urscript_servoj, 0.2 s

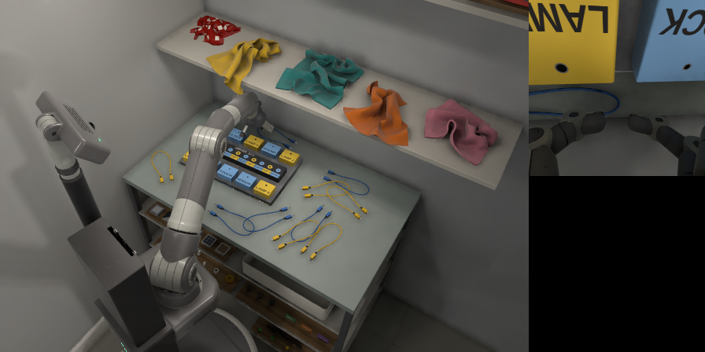R joints -30 52 1 63 -13 39 -83, 793 425 34, 46 25 -85, -29 95 12, 25, tips 0 -26 157, 30 122 159, 0 23 160, -30 123 159. Torso joints 603. Base. Camera -233 -691 1381, 46 48 -74, 73 -69 0
servoj([-0.5261, 0.9025, 0.0118, 1.0992, -0.2264, 0.6832, -1.4444])
rq_move(213)
set_thumb([0.000, -0.026, 0.157])
set_index([0.030, 0.122, 0.159])
set_middle([0.000, 0.023, 0.160])
set_ring([-0.030, 0.123, 0.159])
set_torso([0.603])
set_base([0.000, 0.000, 0.0000])

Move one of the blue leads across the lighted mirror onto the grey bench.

servoj([-0.5313, 0.9305, 0.0082, 1.0602, -0.2337, 0.7064, -1.4482])
rq_move(212)
set_thumb([0.000, -0.025, 0.158])
set_index([0.030, 0.125, 0.157])
set_middle([0.000, 0.024, 0.159])
set_ring([-0.030, 0.125, 0.156])
set_base([0.000, 0.000, 0.0005])
